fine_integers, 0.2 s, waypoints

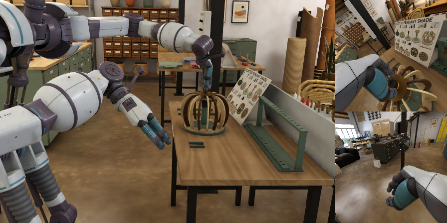R 607 -225 1064, 53 25 -81, 44 -90 0, 15, tips 21 40 154, 33 75 155, 9 75 155. L 651 599 1054, 1 -2 -100, 6 -100 2, 31, tips 22 -33 153, 34 -84 155, 9 -84 155. Base. Camera 826 -1150 1437, -20 94 -29, 98 22 2
60731,-22484,106351,-27935,-6461,-9054,1472,2129,4019,15352,3343,7516,15485,940,7546,15499,65056,59853,105415,31226,874,194,3061,2173,-3259,15327,3406,-8356,15515,852,-8365,15462,0,0,0

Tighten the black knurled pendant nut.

60697,-22480,106322,-27923,-6463,-9048,1429,2138,3975,15330,3344,7510,15486,943,7549,15503,65094,59924,105305,30355,8116,-119,3068,2162,-3217,15279,3404,-8318,15513,852,-8370,15458,-4,-14,-2
